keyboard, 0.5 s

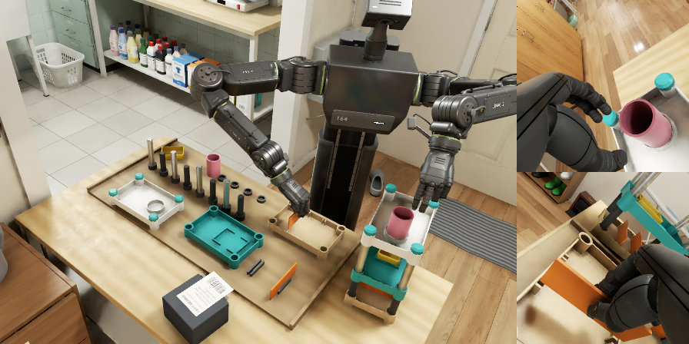R 174 881 968, 11 99 -5, 82 -12 -56, 0, tips 13 32 104, 20 42 106, 5 42 105, -9 35 47, -18 35 43. L 392 616 735, 0 100 0, 38 0 92, 40, tips 13 -13 104, 20 -65 105, 5 -66 106, -9 -34 56, -18 -33 50. Base. Camera 1796, 3 61 80, 100 -6 0

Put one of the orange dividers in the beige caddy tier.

R> f7 w1 k6 e1 l5
